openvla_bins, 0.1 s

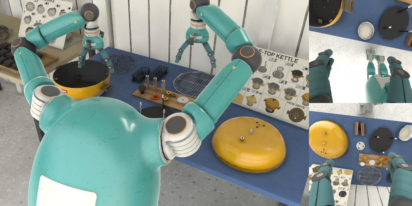R 165 -167 1343, 1 82 57, -93 -21 31, 126, tips 0 -75 146, 12 74 147, -12 74 147. L -245 -154 1410, 1 82 57, 93 21 -31, 126, tips 0 75 145, 12 -74 147, -12 -74 147. Base. Camera 987, -1 -82 -57

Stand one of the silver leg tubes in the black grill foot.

128 128 128 128 128 128 255 128 128 128 128 128 128 128 128 128 128 128 128 128 128 128 255 128 128 128 128 128 128 128 128 128 133 141 127
